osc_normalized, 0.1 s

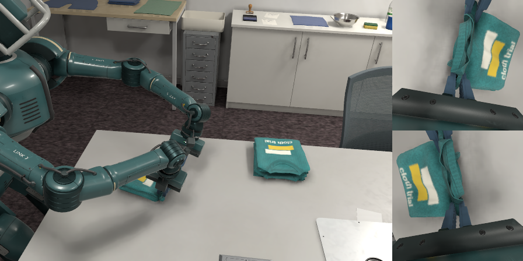R 510 -66 758, -19 34 -92, 95 -19 -27, 8. L 538 62 758, -31 -23 -92, -94 20 27, 9. Base. Camera 674 -1024 1559, -6 86 -51, 100 9 3

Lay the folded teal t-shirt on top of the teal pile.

[-0.018, 0.011, 0.039, 0.000, 0.000, 0.000, 0.91, -0.014, 0.002, 0.043, 0.005, -0.004, 0.002, 0.90, 0.000, 0.000, 0.000]
